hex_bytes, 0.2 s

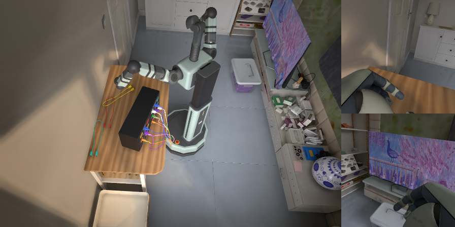R 468 1376 1889, 3 72 69, 99 -10 7, 21, tips 13 16 104, 13 63 105, 5 37 62, -8 34 55. L -256 1454 1328, 68 60 42, 58 -9 -81, 14, tips 13 -21 104, 13 -58 106, 5 -37 62, -9 -34 56. Base. Camera 1658, 5 83 55, 100 -5 0

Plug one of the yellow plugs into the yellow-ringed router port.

8007FD7FC800800800BC480080080080080080080080080080080080059A7AF8D39357E8815D34800800800800800800800800800800800800800800800
